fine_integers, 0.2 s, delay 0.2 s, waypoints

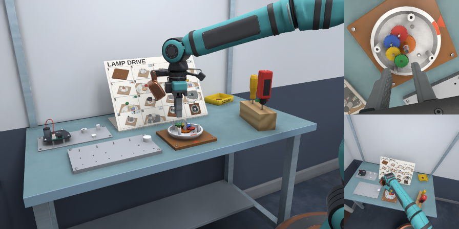R 643 -80 97, 0 0 -100, -44 90 0, 30. Base. Camera 369 840 410, 29 -90 -32, -95 -30 -3
64325,-8037,9695,-7172,30559,58,3038,0,0,0

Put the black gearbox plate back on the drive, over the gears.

67821,-6800,10034,-4076,31127,61,7165,-22,9,-2
